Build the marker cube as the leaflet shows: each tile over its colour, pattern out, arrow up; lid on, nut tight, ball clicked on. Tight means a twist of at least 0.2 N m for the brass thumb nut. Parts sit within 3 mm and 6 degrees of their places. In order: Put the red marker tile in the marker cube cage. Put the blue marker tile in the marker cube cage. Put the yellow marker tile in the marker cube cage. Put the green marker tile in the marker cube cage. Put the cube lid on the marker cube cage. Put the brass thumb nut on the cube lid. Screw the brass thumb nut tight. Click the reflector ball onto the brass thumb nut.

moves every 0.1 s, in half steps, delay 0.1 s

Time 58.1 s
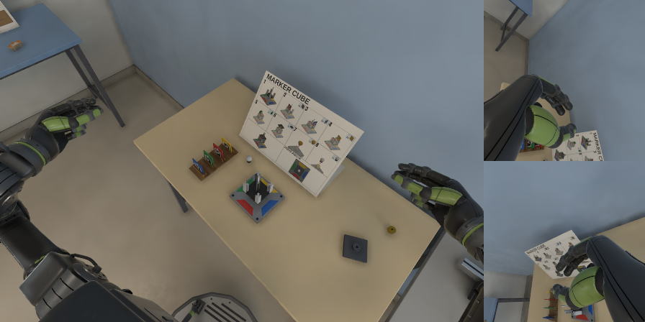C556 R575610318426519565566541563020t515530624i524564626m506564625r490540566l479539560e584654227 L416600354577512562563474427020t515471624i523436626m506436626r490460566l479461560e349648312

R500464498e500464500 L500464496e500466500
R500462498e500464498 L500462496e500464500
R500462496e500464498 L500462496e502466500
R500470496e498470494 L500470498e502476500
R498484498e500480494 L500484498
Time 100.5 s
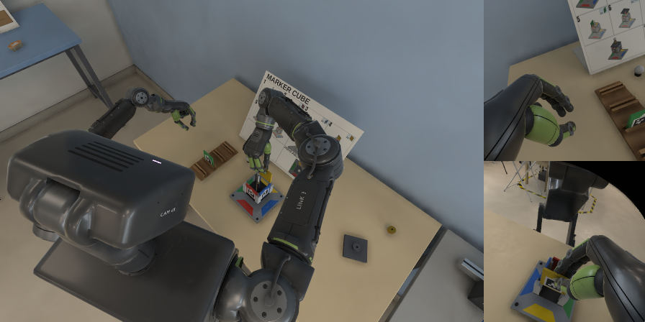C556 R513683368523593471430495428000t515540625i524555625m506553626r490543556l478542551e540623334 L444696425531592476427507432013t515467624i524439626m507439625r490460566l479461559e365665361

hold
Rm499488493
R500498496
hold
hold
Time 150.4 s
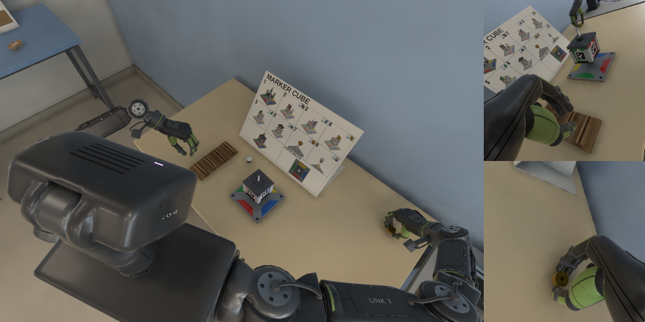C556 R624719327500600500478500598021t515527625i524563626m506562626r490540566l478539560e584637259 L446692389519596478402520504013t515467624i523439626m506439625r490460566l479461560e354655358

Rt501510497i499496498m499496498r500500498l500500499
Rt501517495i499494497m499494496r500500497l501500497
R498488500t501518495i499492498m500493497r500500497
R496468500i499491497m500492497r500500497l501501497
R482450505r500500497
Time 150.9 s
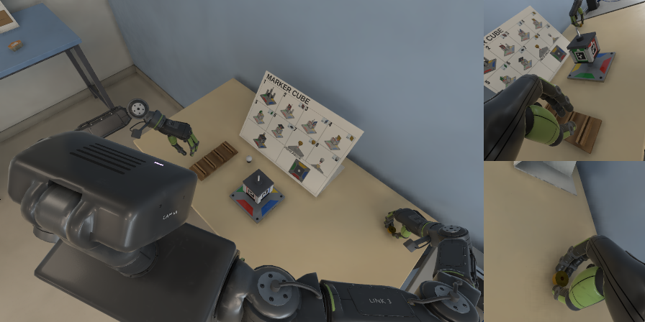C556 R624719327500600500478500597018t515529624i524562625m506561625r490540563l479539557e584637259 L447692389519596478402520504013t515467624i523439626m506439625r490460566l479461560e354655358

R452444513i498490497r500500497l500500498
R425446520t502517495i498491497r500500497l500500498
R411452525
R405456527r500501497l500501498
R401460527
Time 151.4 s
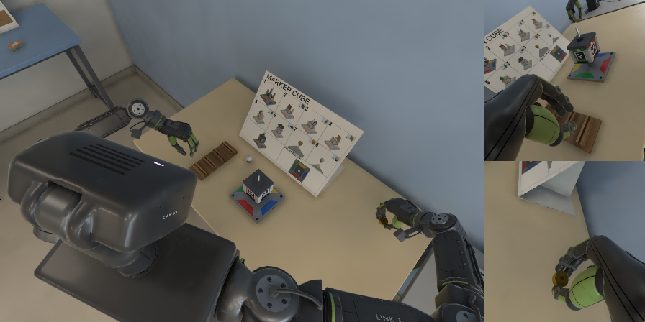C556 R610706331501600500478500598018t515529624i524561625m506561625r490540559l479540554e583630248 L446692389519596478402520504013t515467624i523439626m506439625r490460566l479461560e354655358

R401460527
R401460527r500501499l500501498
R403458527
R403460527
R403460527r499502499
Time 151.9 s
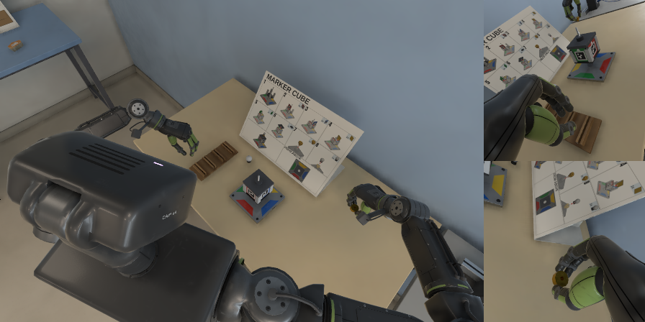C556 R584696339501600500478500597018t515529624i524561625m506561625r490542557l478542551e582627244 L446692389519596478402520504013t515467624i523439626m506439625r490460566l479461560e354655358

R401460527
R401460527e507492534 Le500500500
R403460527e509488544
R403458527
R403460525498500502500
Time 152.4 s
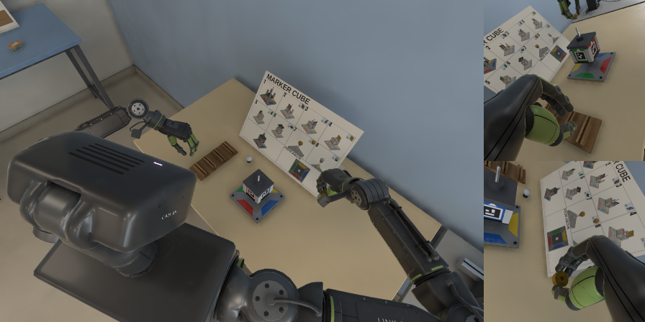C556 R558685347501600501478499597018t515529624i524561625m506561625r489543556l478542551e584626251 L446692389519596478402520504013t515467624i523439626m506439625r490460566l479461560e354655358

R405460525
R405460527500500500500
R403462527
R401466527e491482592
R403476525
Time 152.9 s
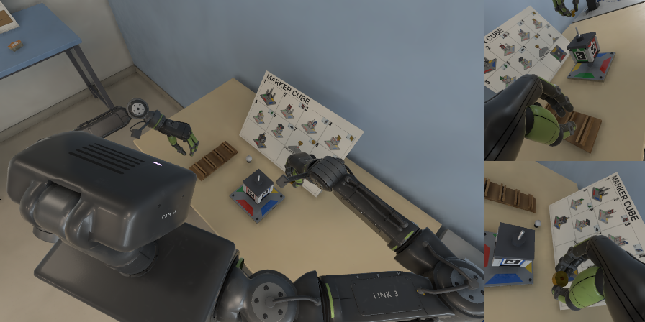C556 R532675355500600500478500597018t515529624i524561625m506561625r489543556l478542551e585623270 L446692389519596478402520504013t515467624i523439626m506439625r490460566l479461560e354655358

R405488525
R417500521500500500500
R446512514
R474516505
R492510498
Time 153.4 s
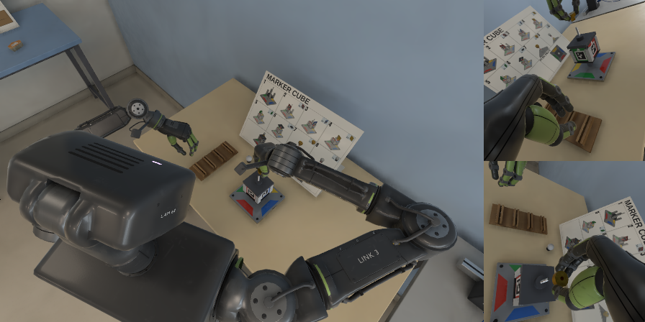C556 R510674361500600500478500597018t515529624i524561625m506561625r489543556l478542551e579622293 L446692389519596478402521504013t515467624i523439626m506439625r490460566l479461560e354655358

hold
hold
hold
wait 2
R502498496
R504498496
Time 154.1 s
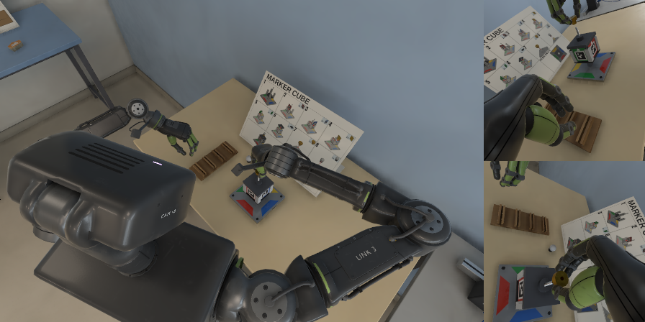C556 R509675361500600500478500597018t515529624i524561625m506561625r489543556l478542551e578623294 L446692389519596478402521504013t515467624i523439626m506439625r490460566l479461560e354655358

hold
hold
hold
R498504498502500500500
R498510498504500500500
R498512498
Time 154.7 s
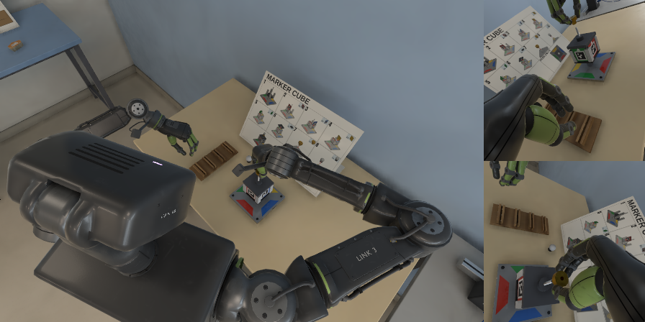C556 R509676361500600501478499597018t515529624i524561625m506561625r489543556l478542551e579623294 L446692389519596478402521504013t515467624i523439626m506439625r490460566l479461560e354655358

R500510498
R500510498
R500510498
hold
hold
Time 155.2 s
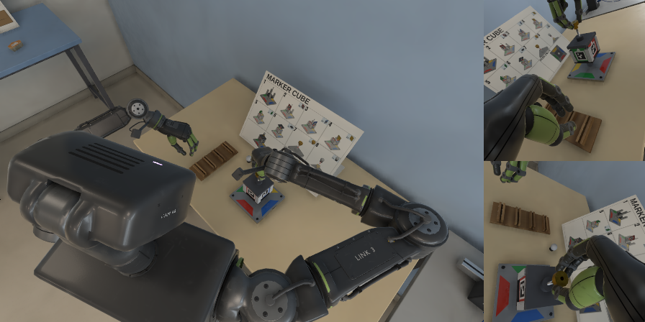C556 R509679361500600502478498597018t515529624i524561625m506561625r489543556l478542551e579625294 L446692389519596478402521504013t515467624i523439626m506439625r490460566l479461560e354655358

hold
R502512498e500502500
R502526498e498508502
R502526498
R500518498
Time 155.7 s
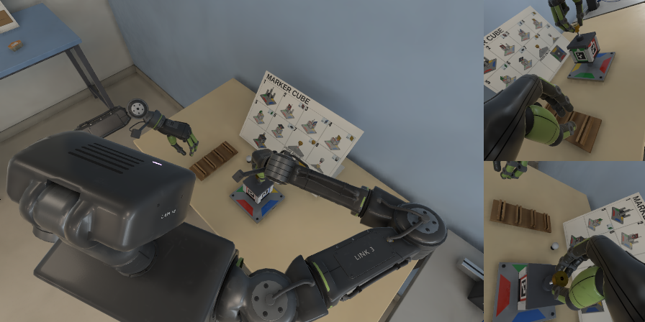C556 R509681361500600502478498597017t515529624i524561625m506561625r489543556l478542551e579626294 L446692389519596478402521504013t515467624i523439626m506439625r490460566l479461560e354655358

hold
R500500498
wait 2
Rt501509498i499495499m500497499
Rt500501500i500500501m500499500
Rt500498500i500502500m500502500
Rt500496500i500504500m500504500
Rt500491500i500512499m500513500r500499502l500499501
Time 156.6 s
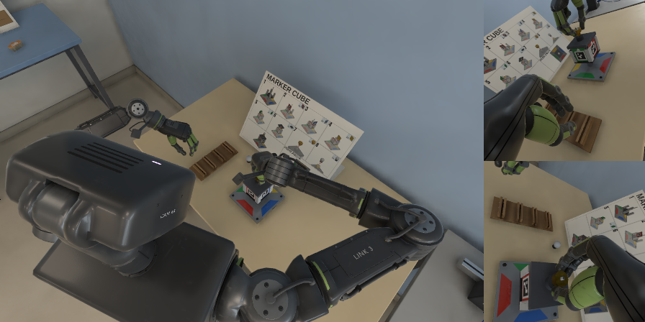C556 R509685361500600502478498597021t515526624i524563626m506562625r489543556l478542551e578628294 L446692389519596478402521504013t515467624i523439626m506439625r490460566l479461560e354655358

Rr501496504l501498505
Rt500497500i500506500m500507500r500499505l500499504
Rr500499503l501498504
R498498504r500501504l501499504
R496498514498500500500l501499504
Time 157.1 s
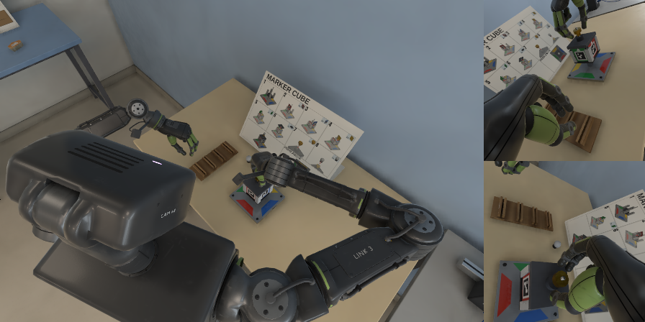C556 R509685362500600502478498597039t515520624i524573626m506573625r490541561l478539556e578628294 L446692389519596478402521504013t515467624i523439626m506439625r490460566l479461560e354655358

R489498518496498500500r500501503
R480498511r500500502
R476496509t501504500
R478498513t501507500r500499501
R487498520t501509499r500499501
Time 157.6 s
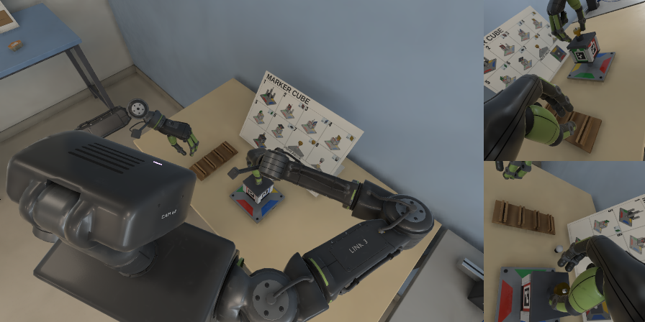C556 R505685365500600500477500597044t514514625i524573626m506573625r490541565l479539559e576628299 L446692389519596478402520504013t515467624i523439626m506439625r490460566l479461560e354655358

R497498526502498500500t501510499
R507498526t499511499
R519498519t497509499
R526498511500498500500t495505499
R530500501t494501499
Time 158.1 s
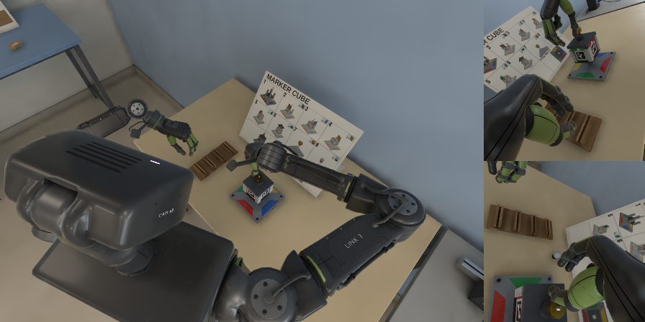C556 R505685371500600500476500597032t519526624i524573626m506573625r490540566l479539559e574628303 L446692389519596478402521504013t515467624i523439626m506439625r490460566l479461560e354655358

R528500489t494498500
R521500481t496495500
R513500474500498498500t497492501
R503500470t499490501e510494484
R493500470500498500500t501489502
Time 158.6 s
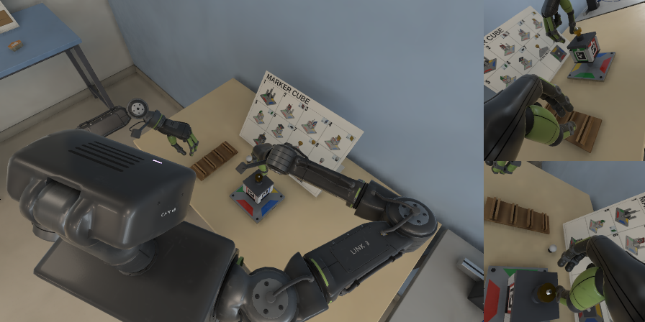C556 R510685368500600500474500597031t511528623i524573626m506573625r490540566l479539559e577628298 L446692389519596478402521504013t515467624i523439626m506439625r490460566l479461560e354655358

R485500474t504490502
R477498483500498500500
R472498491t507497501
R472498503500498500500t506501500
R476500513t505503500
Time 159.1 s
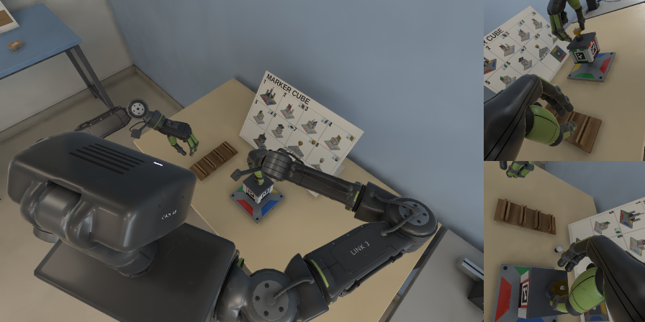C556 R506685364500600500473500596045t514514625i524573626m506573625r490540566l479539559e577627298 L446692389519596478402520504013t515467624i523439626m506439625r490460566l479461560e354655358

R487500520t503505500
R499498522t500506500
R509498520500498500500t498506499
R517498517t496506499
R524498513502498500500t494506499
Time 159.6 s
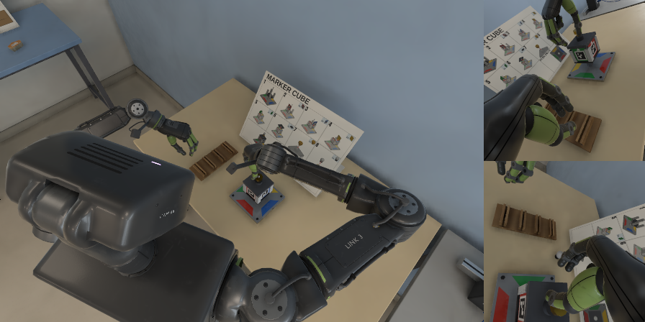C556 R503685370500600499472501596040t522518625i524573626m506573625r490540566l479539559e574628303 L446692389519596478402521504013t515467624i523439626m506439625r490460566l479461560e354655358

R530498505t492503500
R530500491500498500500t490499500
R525502481t491496500
R517502473500498500500t493492501
R507502468t497491501e511492480
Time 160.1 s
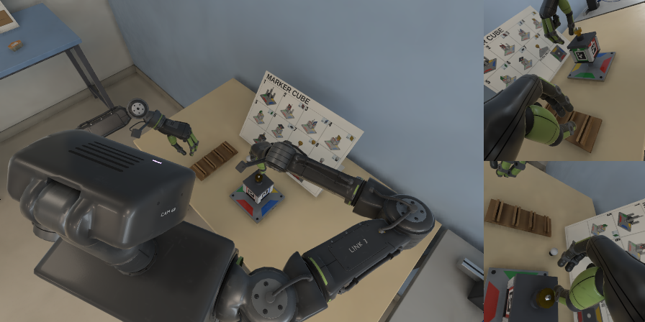C556 R509685370500600500471500596030t512528623i524573626m506573625r490540566l479539559e576627299 L446692389519596478402520504013t515467624i523439626m506439625r490460566l479461560e354655358

R495500468500498500500t500490501e506496488
R485498474500498500500t503493501e502504496
R480498485t505496501e496502508
R474500493500498500500t505499501
R474500503t505502500
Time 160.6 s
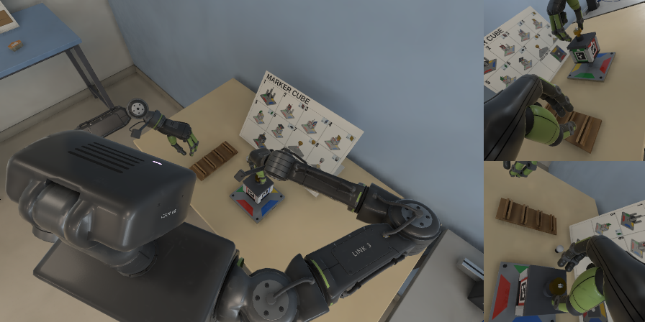C556 R507685364500600500469500595044t510514625i524573626m506573625r490540566l479539559e577627296 L446692389519596478402520504013t515467624i523439626m506439625r490460566l479461560e354655358

R478496511t505505500
R487498518500498500500t504507499
R495498524t503509499
R505498524t500510499
R515498522t497509499
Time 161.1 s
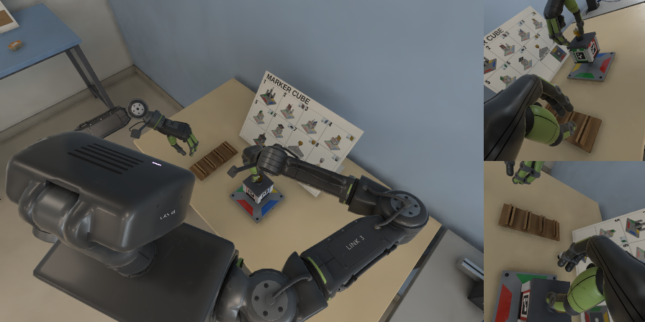C556 R503685368500600500468500595042t520516625i524573626m506573625r490540566l479539559e575628302 L446692389519596478402521504013t515467624i523439626m506439625r490460566l479461560e354655358

R524498515t495507499
R530498505500498500500t493504500
R532500495t492500500
R527500483500498500500t492496501
R517502473t493492501
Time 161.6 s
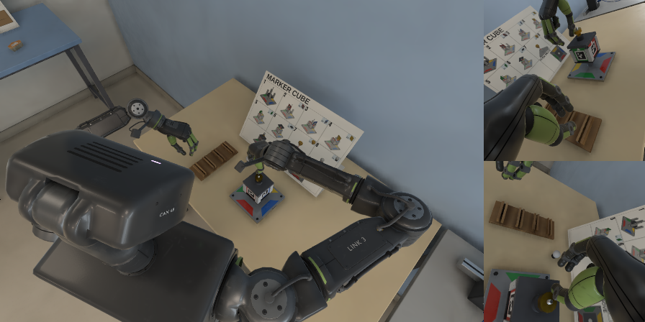C556 R508685371500600500467500595029t516530623i524573626m506573625r490540566l479539559e576627300 L446692389519596478402521504013t515467624i523439626m506439625r490460566l479461560e354655358

R509502470500498500500t496490501
R497502470t500488502
R487500472500498500500t503489502
R479500479t505492501
R474498489t507496501e492498516
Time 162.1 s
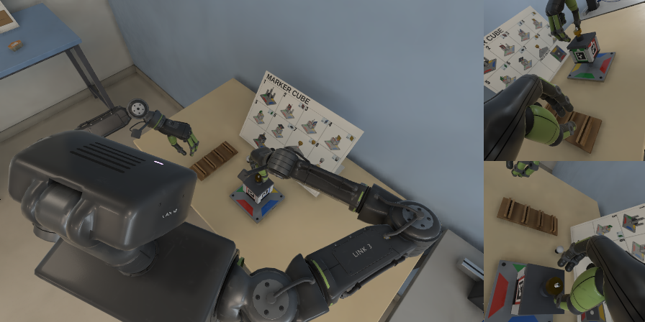C556 R508685365500600500466500594041t508517624i524573626m506573625r490540566l479539559e578628296 L446692389519596478402520504013t515467624i523439626m506439625r490460566l479461560e354655358

R474498501500498500500t507500500e491492522
R478498513t505503500e491498522
R487500518t503505500e489500522
R495498522t501506499e491498518
R505500522500498500500t499507499
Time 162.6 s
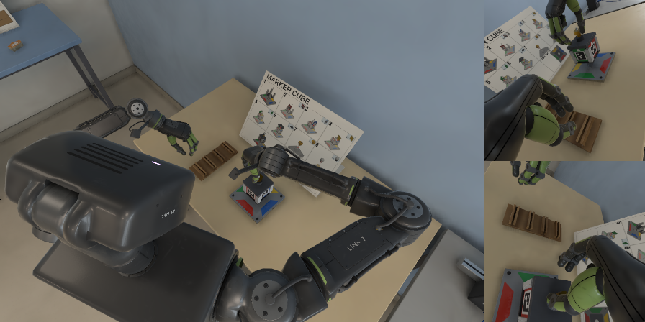C556 R502685367500600500465500594043t519515625i524573626m506573625r490540566l479539559e575627301 L446692389519596478402521504013t515467624i523439626m506439625r490460566l479461560e354655358

R515498520t497507499
R524496515t494506499
R530498505t492503500
R532500495502498500500t491499500
R527502483t492495501
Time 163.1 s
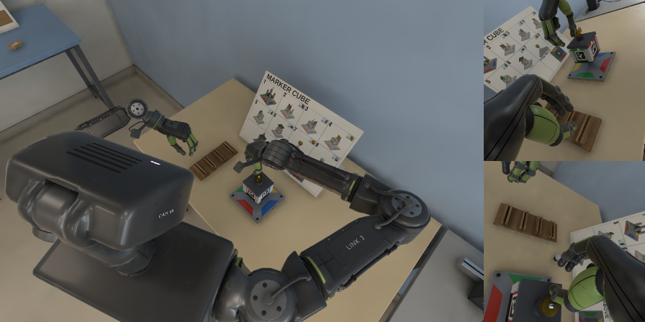C556 R506685371500600500464500593031t518528623i524573626m506573625r490540566l479539559e575627301 L446692389519596478402521504013t515467624i523439626m506439625r490460566l479461560e354655358

R517502473500498500500t494493501
R507502468t496491501
R497500468498498500500t500490501
R487500470t502491501
R487498472500498500500t505493501
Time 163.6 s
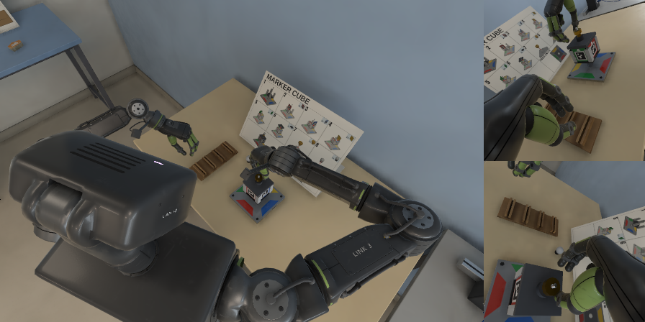C556 R509685366500600500463500593038t508520624i524573626m506573625r490540566l479539559e578627296 L446692389519596478402521504013t515467624i523439626m506439625r490460566l479461560e354655358

R497498472t507497501
R505498478500498500500t505501501
Rt502504500
hold
hold
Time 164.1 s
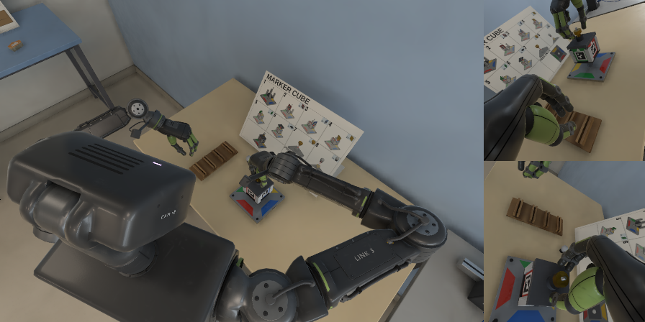C556 R508685361500600500461500592040t515518625i524573626m506573625r490540566l479539559e579627293 L446692389519596478402521504013t515467624i523439626m506439625r490460566l479461560e354655358

Rt500502500
R498498502500496500500t500501500
R492500512500490500500
R486500514500486500500
R478498505500484502500
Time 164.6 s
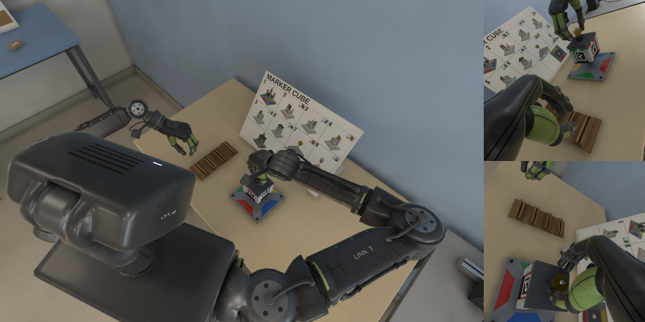C556 R507686363500600500457501590040t515518625i524573626m506573625r490540566l479539559e578627294 L446692389519596478402521504013t515467624i523439626m506439625r490460566l479461560e354655358

R476498501502482502500
R474498505502482500500t501506499e491494520
R478498513500484500500t501508499e489490524
R485498518500484500500t500510499
R493498522502482500500t498510499
